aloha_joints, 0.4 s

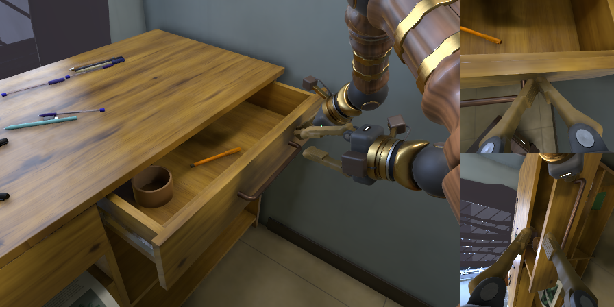R joints 61 -5 91 101 -6 75 -16, 428 224 176, 79 53 -33, -26 -19 -95, 22. L joints 113 0 25 84 -100 -44 149, 607 165 73, 52 31 -79, 76 -59 27, 0. Torso joints 224. Camera -9 454 522, 77 -14 -62, -16 -99 3
[1.966, -0.004, 0.439, 1.471, -1.744, -0.760, 2.592, 0.00, 1.069, -0.094, 1.584, 1.769, -0.103, 1.305, -0.276, 0.22, 0.224]

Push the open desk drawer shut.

[1.850, 0.104, 0.423, 1.156, -1.608, -0.682, 2.231, 0.00, 1.069, -0.096, 1.584, 1.763, -0.102, 1.301, -0.276, 0.22, 0.224]
